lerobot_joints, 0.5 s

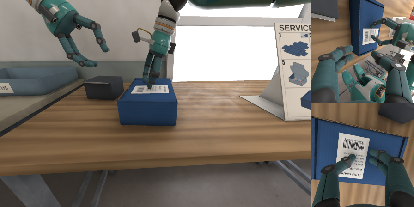R joints 99 36 -64 73 88 -78 47, 585 13 93, 5 29 -96, 98 16 10, 32, tips 0 -24 145, 12 25 147, -12 25 146. L joints 102 72 -78 83 -44 67 -70, 560 160 178, -5 -66 -75, -5 -75 66, 43, tips 0 31 146, 12 -29 147, -12 -29 147. Torso joints 418. Base. Head -1 26. Camera 192 -1 200, 90 -2 -44, -2 -100 0
{"right_j1.pos": 99.2, "right_j2.pos": 35.7, "right_j3.pos": -64.2, "right_j4.pos": 73.5, "right_j5.pos": 87.8, "right_j6.pos": -78.0, "right_j7.pos": 46.9, "right_grip.pos": 25, "right_thumb_x.pos": 0.0, "right_thumb_y.pos": -24.1, "right_thumb_z.pos": 144.7, "right_index_x.pos": 11.5, "right_index_y.pos": 24.9, "right_index_z.pos": 146.8, "right_middle_x.pos": -11.5, "right_middle_y.pos": 24.9, "right_middle_z.pos": 146.4, "left_j1.pos": 102.3, "left_j2.pos": 71.9, "left_j3.pos": -78.4, "left_j4.pos": 83.2, "left_j5.pos": -43.8, "left_j6.pos": 66.5, "left_j7.pos": -69.7, "left_grip.pos": 34, "left_thumb_x.pos": 0.0, "left_thumb_y.pos": 30.7, "left_thumb_z.pos": 145.8, "left_index_x.pos": 11.5, "left_index_y.pos": -29.3, "left_index_z.pos": 146.9, "left_middle_x.pos": -11.5, "left_middle_y.pos": -28.9, "left_middle_z.pos": 146.7, "t1.pos": 417.5, "forward.pos": 0.0, "left.pos": 0.0, "turn_left.pos": 0.0, "pan.pos": -0.9, "tilt.pos": 25.9}

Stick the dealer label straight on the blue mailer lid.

{"right_j1.pos": 97.5, "right_j2.pos": 40.6, "right_j3.pos": -63.0, "right_j4.pos": 77.6, "right_j5.pos": 88.1, "right_j6.pos": -78.9, "right_j7.pos": 45.8, "right_grip.pos": 28, "right_thumb_x.pos": 0.0, "right_thumb_y.pos": -26.6, "right_thumb_z.pos": 145.6, "right_index_x.pos": 11.5, "right_index_y.pos": 25.1, "right_index_z.pos": 146.7, "right_middle_x.pos": -11.5, "right_middle_y.pos": 25.5, "right_middle_z.pos": 147.0, "left_j1.pos": 102.3, "left_j2.pos": 71.8, "left_j3.pos": -78.3, "left_j4.pos": 83.2, "left_j5.pos": -43.8, "left_j6.pos": 66.6, "left_j7.pos": -69.7, "left_grip.pos": 34, "left_thumb_x.pos": 0.0, "left_thumb_y.pos": 30.8, "left_thumb_z.pos": 145.8, "left_index_x.pos": 11.5, "left_index_y.pos": -29.1, "left_index_z.pos": 146.8, "left_middle_x.pos": -11.5, "left_middle_y.pos": -29.0, "left_middle_z.pos": 146.7, "t1.pos": 417.4, "forward.pos": 0.1, "left.pos": 0.0, "turn_left.pos": 0.0, "pan.pos": -0.9, "tilt.pos": 25.9}
